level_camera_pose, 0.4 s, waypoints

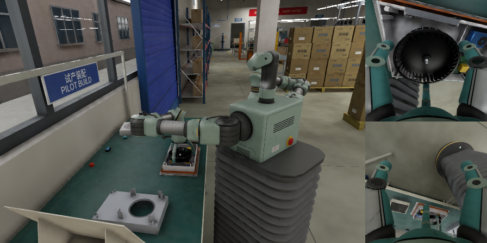R 438 501 1369, -1 100 0, -24 0 -97, 142, tips 0 -82 147, 71 41 146, -71 41 146. L -35 650 1158, 2 100 6, -54 -4 84, 140, tips 0 78 146, 68 -38 147, -67 -39 147. Base. Camera 1545, -1 36 93, 100 3 0
R609625592499600500476500403142t500500500i500500500m500500500 L491663539502600506446496584140t500500500i500500500m500500500 B500500500

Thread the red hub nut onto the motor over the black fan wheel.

L489655535502600506436496577117t500488500i490505499m510506499
